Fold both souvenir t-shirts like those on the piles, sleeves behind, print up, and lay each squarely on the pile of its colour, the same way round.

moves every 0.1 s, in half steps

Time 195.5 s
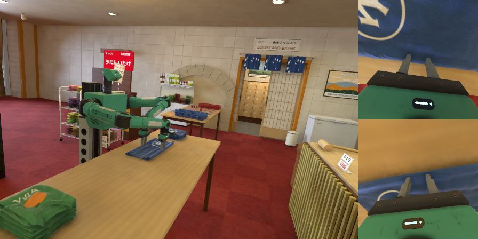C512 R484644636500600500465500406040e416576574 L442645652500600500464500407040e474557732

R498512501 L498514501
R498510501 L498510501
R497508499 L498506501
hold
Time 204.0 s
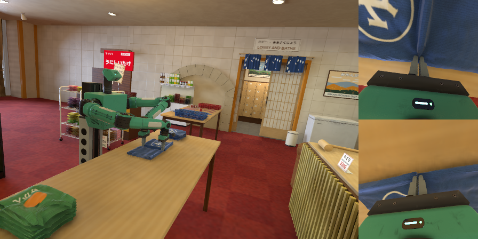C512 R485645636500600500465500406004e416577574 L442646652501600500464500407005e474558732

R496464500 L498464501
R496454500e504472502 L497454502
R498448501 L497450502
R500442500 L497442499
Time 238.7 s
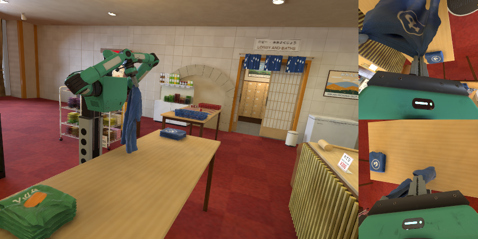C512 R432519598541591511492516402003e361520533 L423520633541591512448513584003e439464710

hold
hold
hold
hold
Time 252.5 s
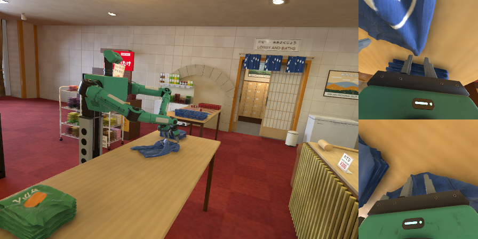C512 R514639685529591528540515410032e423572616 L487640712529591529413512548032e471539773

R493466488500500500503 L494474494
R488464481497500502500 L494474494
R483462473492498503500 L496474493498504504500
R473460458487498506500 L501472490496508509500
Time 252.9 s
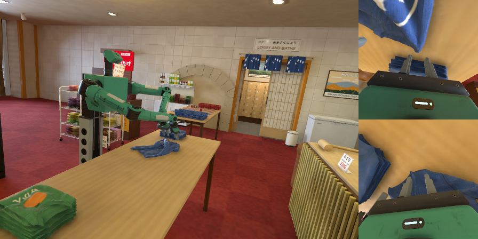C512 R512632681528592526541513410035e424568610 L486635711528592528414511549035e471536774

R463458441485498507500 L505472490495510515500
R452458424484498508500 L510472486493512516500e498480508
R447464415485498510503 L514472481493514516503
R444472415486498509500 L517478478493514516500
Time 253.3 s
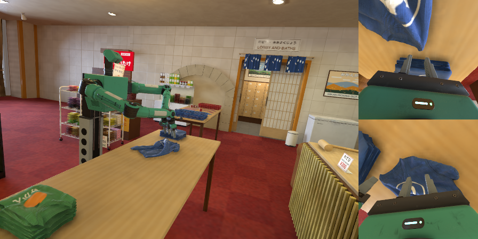C512 R503623666523596515541505409038e422561595 L489629708519596521418504556035e470532776

R443482418486496509500 L518488479493512516500
R445490424489496509500 L518492477493514511500
R444498429494498509500 L518496477495516508500
R442500430495498508500 L519498474494516506500
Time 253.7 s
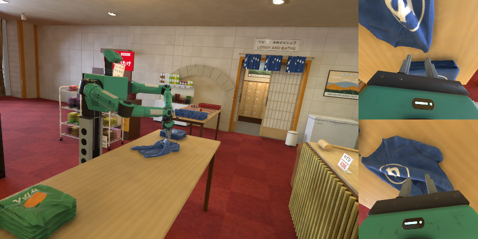C512 R491621650517598508543500410038e416558580 L493628703512598515424499565038e471532775

R439500430496498509500 L519496469494516506500
R436500432496498509500 L522496467494518506500
R435502435496498509500 L525498465494518506500
R431506435495498508500 L527498464493516507500
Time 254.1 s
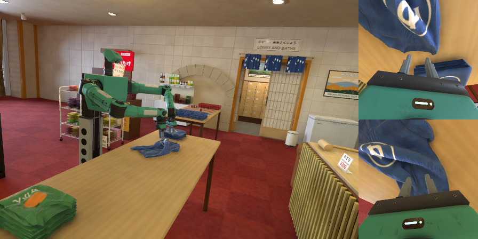C512 R478621635511599505544500410038e407557567 L499628696509599510433499574038e472533772

R429506436495498508500 L528496461493516507500
R427508437496498509500e475500471 L528498459494516506500e509508461
R426510438496498509500e446502449 L530498457494516506500e513508456
R429512443499498506500e447504453 L529498460494516506500
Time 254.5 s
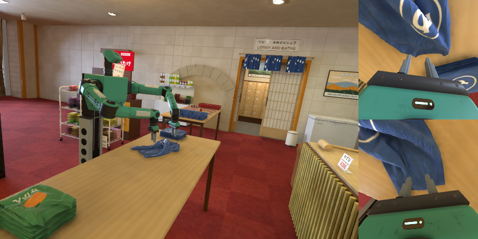C512 R463624622505600502546500411038e396557554 L506628688504600504443499582038e473535764

R435512449499498506500 L526496462494514506500
R444512460497498507500 L522498467496512505500
R453510466 L520498476497508502500
R465508475498500504500 L516498480497506502500
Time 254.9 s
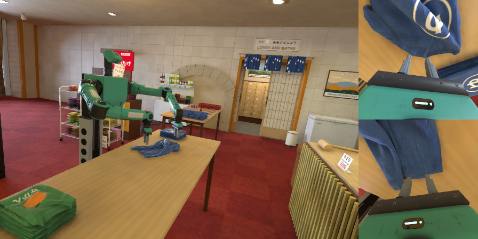C512 R451626612502600501547500412038e386557546 L511628681501600501450500587038e475537758

R475506483498500504500 L510498486498506501500
R486502492
R493500497 L501498497
hold
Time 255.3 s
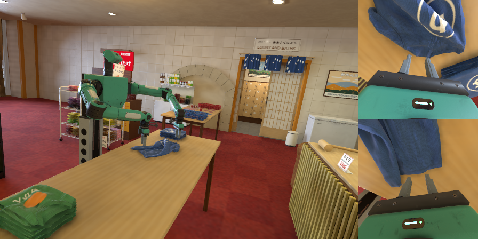C512 R448628609500600500547500412038e383557545 L513628678500600500453500588038e475538756

L498498501
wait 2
R499498503
R500498504 L498498504
hold
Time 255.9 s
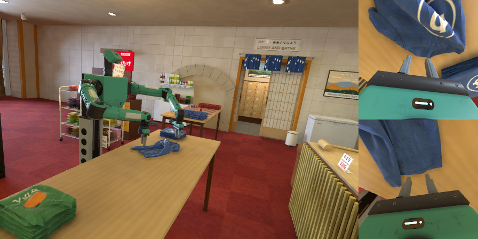C512 R448628610500600500547500412038e383557545 L513628679500600500453500588038e475538756

hold
hold
R498506497 L501506502500498500500
R497516495500498500500 L504516502500494500500
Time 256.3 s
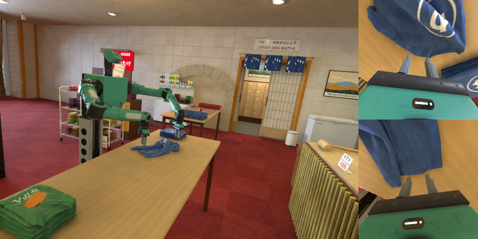C512 R448629609500600500547500412038e383557545 L513629679500600500451500587038e475539756

R497528495 L505528504500490500500
R497536492500498500500 L508536505500488500500e499520487
R497536492500498500500 L506538506500488500500e499522484
R496534493500496500500 L505534504500488500500e499522484
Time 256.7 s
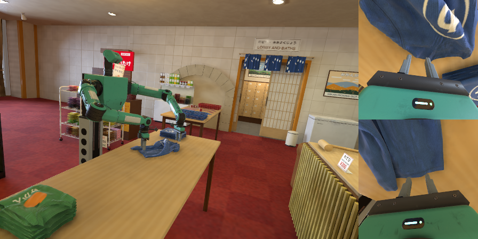C512 R448636608500600500549500413038e382560545 L515637680500600500444500583038e475542754

R498532497 L501532502500486500500
R498530497 L501530502500486500500
R497524499 L501526502
R498522501 L498524501
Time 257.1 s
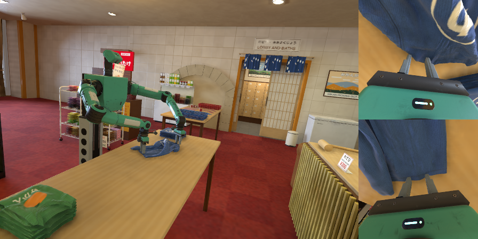C512 R448643607500600500550500413038e382563546 L516643680500600500438500579038e474547752

R498522501499498498500 L498522501
R498520501 L498518501499500498500
R498514501 L498512501
R498506501 L498508501
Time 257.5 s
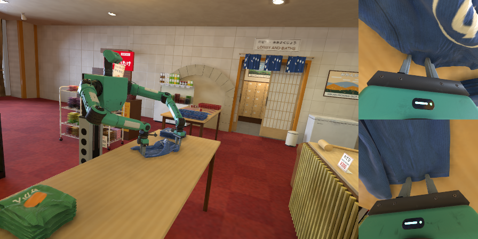C512 R448646607500600500550499414038e382565547 L516647680500600500438500579038e474549752

R498504501
R498504501
hold
hold
R498504501501500502492 L498502501500500500492
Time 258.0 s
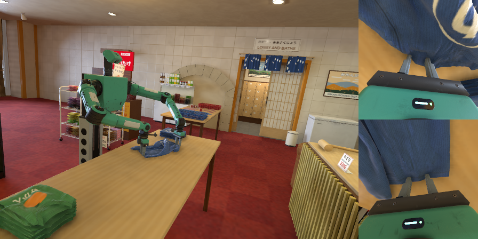C512 R448646607501600500550500414034e382565547 L516647680500600500438500579038e474550751

hold
R498504501500500500500
hold
R498504501500500500495 L497504502500500500495
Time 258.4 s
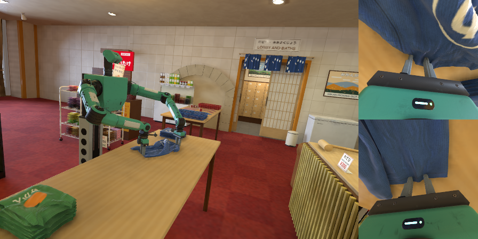C512 R448646607500600500550500414025e382565547 L516647680500600499438501578025e474550751

hold
hold
hold
R498504501500500500493 L498504501501500502493
hold
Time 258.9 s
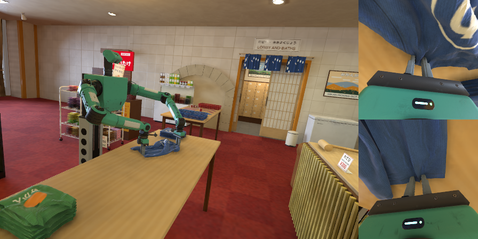C512 R448646607501600500550500414018e382565547 L516647680500600499438500578018e474550751

hold
hold
R496504500500500500494 L497502502502500499494
hold
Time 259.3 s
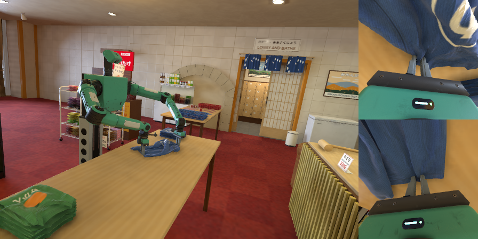C512 R448646607501600500550500414013e382565547 L516647680500600500438500578013e474550751

hold
L498504501500500500500
R498504501501500502495 L498504501500500500495
hold
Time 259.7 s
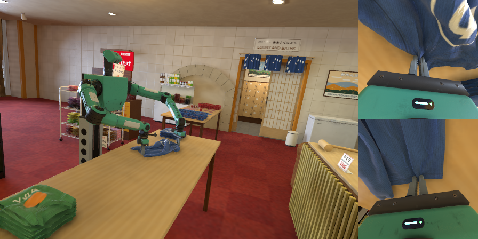C512 R448646607501600500550500414006e382565547 L516647680500600500438500578006e474550751

R498504501500500500500
hold
R498504501500500500495
hold
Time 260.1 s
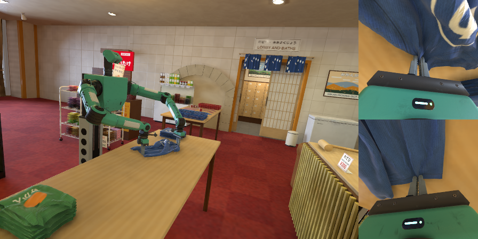C512 R448646607501600500550500414003e382565547 L516647680500600500438500578006e474550751

hold
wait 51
R497496499500498500500 L495494503500498500500
R499488498500496500500 L493486504
R501476494500494500500 L492474505500496500495e501482509
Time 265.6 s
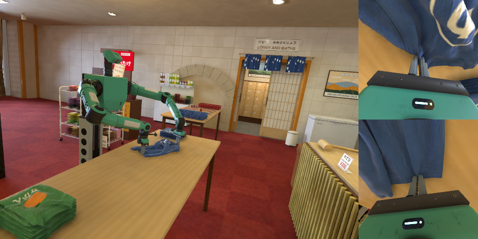C512 R448645607500600500552500415003e382565547 L515645680500600500437500577006e474549752

R501466494500492500500 L487462506500494500500e502474511
R500458493500490500500 L485454507500492500500e501472516
R499454491500490500500 L482448509500490500500e502474518
R501446490500488500500 L479442511500490500500e501470523
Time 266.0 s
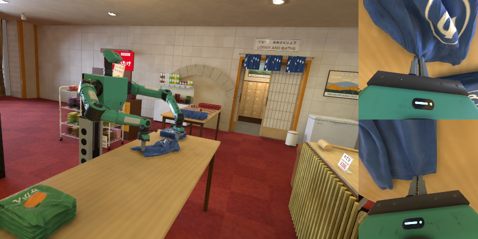C512 R449636605501600501558500418003e381560545 L512635682500600500432500573004e474542757

R498440489498484501500 L477436512500488500500e498462527
R495432489500482500500 L472432513500486500500
R493430488500482500500 L467430516501486502500
R493428488500482500500 L462430519501484502500
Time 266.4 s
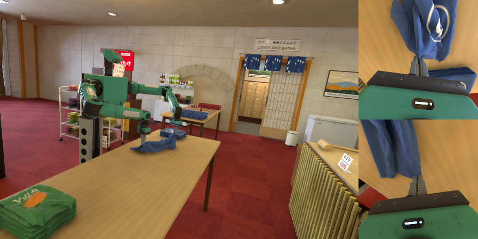C512 R448621602500600500568500427003e379553542 L506621685500600500425500566004e474534764

R491428486501480502500 L461432520501484502500
R485428488502478503500 L459436521502484503500e493464526
R481428488502476503500 L453438520502484503500
R475428487502476503500 L450438522502484503500
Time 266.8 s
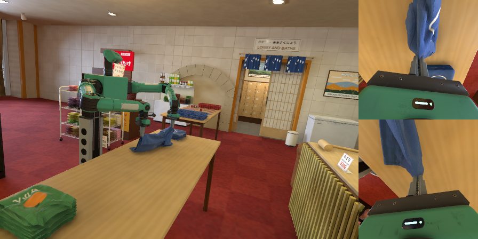C512 R445606599498600502579502439003e376546538 L497607689499600501418499557004e471526772

R472428489502476503500 L445440525502484503500
R470428490502476503500e484464489 L445442525502484503500
R468432494502476503500e482464490 L445442525502484503500e484468531
R467434497502476503500 L443442526502484503500
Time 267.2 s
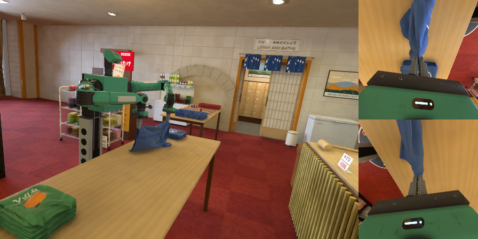C512 R438591598496600503589505454003e371538535 L485595694497600501411496546004e468519780

R467434500502478503500 L441442526502484503500
R466438502500484504500 L441444526503484505500
R467440507502490506500 L443444526503484505500
R463440512502494506500 L445442525502490506500
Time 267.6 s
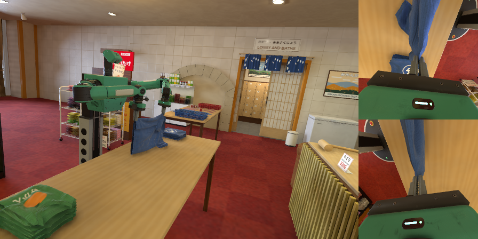C512 R431578598492600503593508464003e368533534 L473583699494600503407493536004e464514787

R457440515502498506500 L446440522502496506500e482474523
R452440518502500506500 L446436522502498506500e482470516
R446442520504500507500 L445434521504498507500
R446444522504500507500 L445436521504500507500
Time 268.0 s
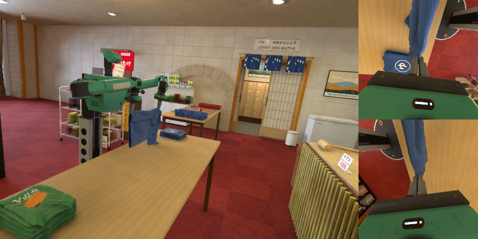C512 R421565602488599505593513464003e365528533 L461569704489599504407489535004e459508793

R444450524503500508500 L445438521503500508500
R442454525502500506500e490476499 L443442522503500508500
R439460524502500506500e487478499 L441450523503500508500
R438466525503500508500e486480497 L438458525503500508500
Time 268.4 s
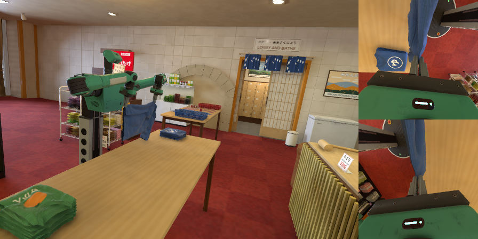C512 R409556607484599506592517465003e362523533 L449558708484599505408483535004e455504797

R439472524504500507500 L435466524503500508500
R441478523504498507500 L437472523504500507500
R443482522502498506500 L439478524504500507500e485488514
R449486520502500506500 L443484522503500508500e485490514
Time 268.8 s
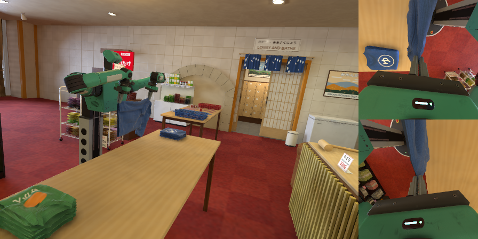C512 R396552612480598508591522465003e359520532 L436552713480598508409478535004e452502801

R452488518502500506500 L447488521502500506500
R459492517 L454490517500498504500
R465494515502500503500 L462492515502498503500
R471496511 L470496512502500503500
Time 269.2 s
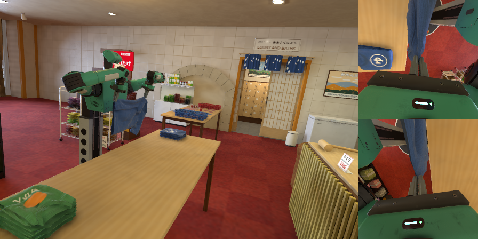C512 R388551615477597509591525465003e357519532 L427551717477597509409476534004e449501803

R478498507501500502500 L476498508
R486498504501500502500 L486498504501500502500
hold
hold
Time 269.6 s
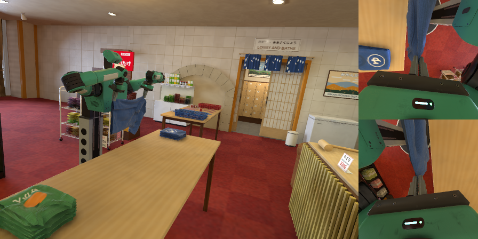C512 R386551616476597509590526466003e356519531 L425551717476597509409475534004e449501804

hold
hold
hold
hold
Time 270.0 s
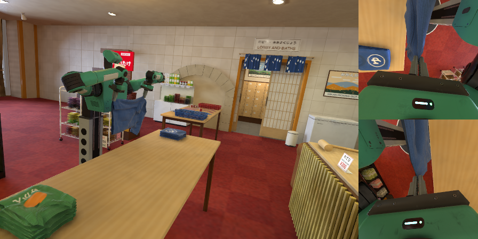C512 R386551616476597509590526466003e356519531 L425551717476597509409474534004e449501804

hold
hold
hold
hold
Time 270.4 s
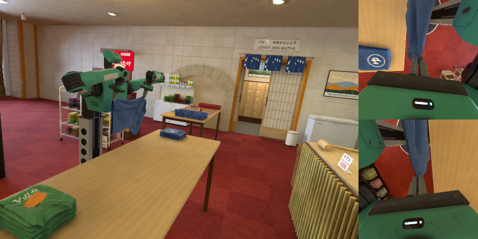C512 R386551616476597509590526466003e356519531 L425551717476597509409474534004e449501804

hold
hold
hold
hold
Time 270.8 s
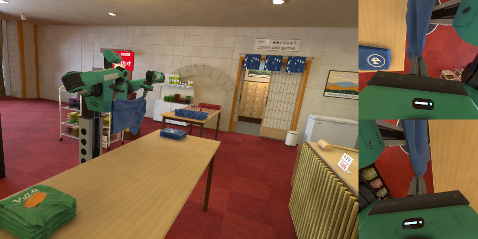C512 R386551616476597509590526466003e356519531 L425551717476597509409474534004e449501804

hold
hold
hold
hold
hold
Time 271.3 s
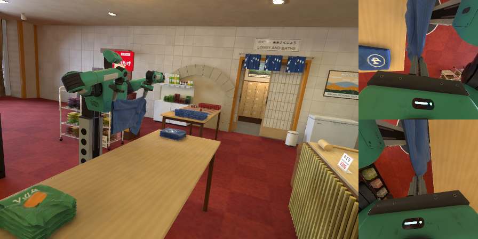C512 R386551616476597509590526466003e356519531 L425551717476597509409474534004e449501804

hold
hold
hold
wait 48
R504504500 L502504499
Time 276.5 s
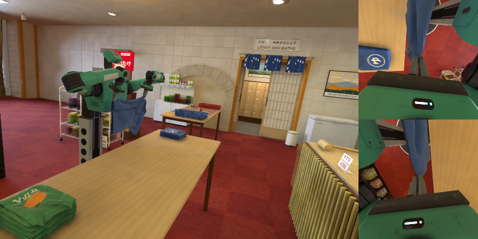C512 R386551616476597509590526466003e356519531 L425551717476597509409475534004e449501804

R510510496 L510508496
R517514494 L517514494
R522518491 L522520491
R529526489e507512500 L529526489e511508491
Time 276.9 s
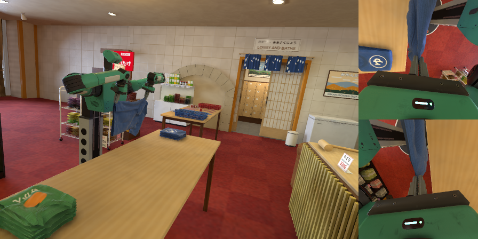C512 R391555614476597510590526466003e357521531 L429555715476597509410474534004e451503802

R534530486e507514500 L535530488e512508490
R538534485e510516501 L538532485
R541538483e513524501 L541536483
R543538485e515524502 L541538483
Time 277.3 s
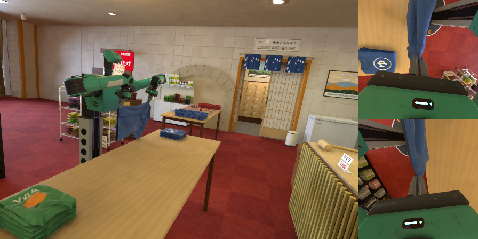C512 R400563611476597510590526466003e359525531 L438562712476597509410474534004e454505800

R543538485 L541540483
R540538484 L543538485
R540540484 L541540486
R540540484 L540540484
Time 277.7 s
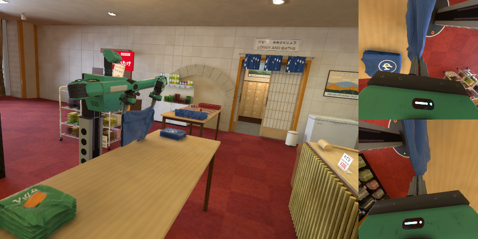C512 R409571607476597510590526466003e362529532 L448571709476597509410474534004e458509796

R540542484 L539540483
R540542484 L540542484
R538542485 L538544485e516516480
R538544485 L536542486e515514479
